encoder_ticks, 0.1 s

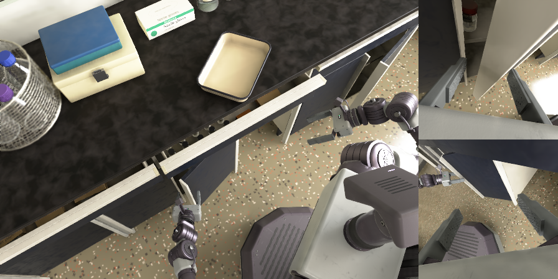R joints -57 27 76 133 -71 20 -114, 225 -394 295, 72 41 -56, 32 -91 -26, 104. L joints 38 29 -72 77 -17 -4 -136, 562 1 72, 44 -71 -55, -85 -53 0, 75. Torso joints 434. Camera 242 215 1340, 26 -34 -90, -87 -49 -7
1397,2351,2909,3564,1239,2276,747,104,2479,2377,1228,2925,1859,2006,498,75,434

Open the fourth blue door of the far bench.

1398,2351,2909,3564,1239,2276,748,104,2529,2351,1197,2853,1796,2113,466,75,434
